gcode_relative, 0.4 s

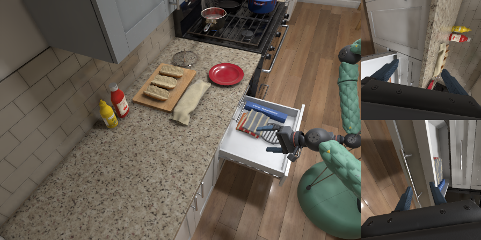R 346 -4 107, 85 3 -52, 52 2 85, 44. L 594 412 504, 85 -1 -53, 53 -8 84, 110. Base. Camera 567 1069 1366, 37 -53 -76, -87 -49 -8

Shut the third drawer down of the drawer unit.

T1 G91 G1 X-0.8 Y4.1 Z-33.6 A0.0 B-3.1 C0.4 S44.5
T2 G91 G1 X-0.1 Y9.4 Z6.9 A0.0 B-0.1 C0.7 S109.8
